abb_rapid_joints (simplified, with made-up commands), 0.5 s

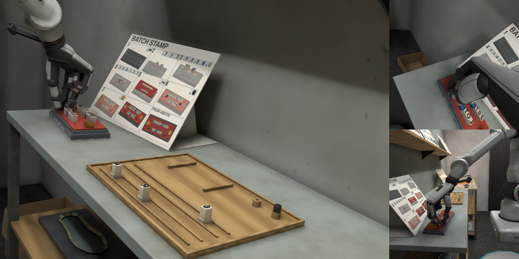R joints -26 -6 129 -2 27 -14, 479 240 50, -5 -3 -100, 87 50 -6, 3, tips 21 54 176, 33 78 177, 9 78 176, -14 61 80, -31 60 72. Torso joints 365. Base. Camera 15 -1037 388, 58 76 -27, 81 -58 12
MoveAbsJ [-26.4,-6.1,129.4,-2.1,27.1,-14.2], v10, fine, tool0;
g_MoveTo 3.1;
Set_thumb [21.4,53.8,176.2];
Set_index [33.5,78.2,177.2];
Set_middle [8.9,78.2,176.2];
Set_ring [-14.0,60.7,79.6];
Set_little [-31.2,59.6,72.2];
Set_torso [365.3];
Set_base [0.0,0.0,0.0];

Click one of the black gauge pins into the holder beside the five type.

MoveAbsJ [-26.4,-6.2,129.5,-2.4,27.5,-14.1], v10, fine, tool0;
g_MoveTo 0.0;
Set_thumb [21.4,58.5,175.2];
Set_index [33.6,76.6,176.9];
Set_middle [9.0,76.4,176.3];
Set_ring [-14.2,60.9,79.2];
Set_little [-30.4,59.2,72.5];
Set_base [-0.1,-0.2,0.0];
